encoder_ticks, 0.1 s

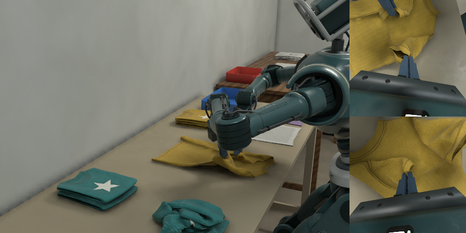R joints 73 29 -95 116 -107 65 -59, 343 4 40, -1 34 -94, 55 79 27, 4. L joints 71 60 -82 127 86 -73 -62, 351 156 93, -1 -31 -95, -79 58 -18, 2. Torso joints 356. Base. Camera -110 1513 676, 41 -86 -30, -90 -43 0
2883,2382,968,3368,828,2790,1374,4,2861,2731,1119,3493,3024,1219,1338,2,356,0,0,2048

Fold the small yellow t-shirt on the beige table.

2881,2380,966,3366,823,2787,1369,3,2860,2731,1119,3493,3023,1219,1338,2,356,0,0,2048
